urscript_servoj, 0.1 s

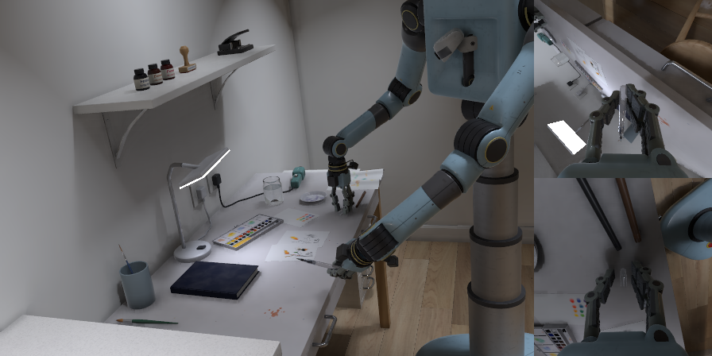R joints -21 36 90 36 -69 -24, 234 -461 13, -1 0 -100, -41 91 0, 29. L joints 34 -9 28 -129 63 131, 517 -34 69, 8 -78 -62, 51 56 -65, 8. Torso joints 587. Camera 1112 1073 781, -35 -88 -33, -90 41 -15
servoj([-0.3673, 0.6302, 1.5738, 0.6308, -1.2052, -0.4249]) # right
rq_move(184) # right
servoj([0.5955, -0.1508, 0.4906, -2.2525, 1.0961, 2.2780]) # left
rq_move(236) # left
set_torso([0.587])

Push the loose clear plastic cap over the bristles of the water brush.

servoj([-0.3667, 0.6264, 1.5705, 0.6280, -1.2035, -0.4270]) # right
rq_move(255) # right
rq_move(254) # left
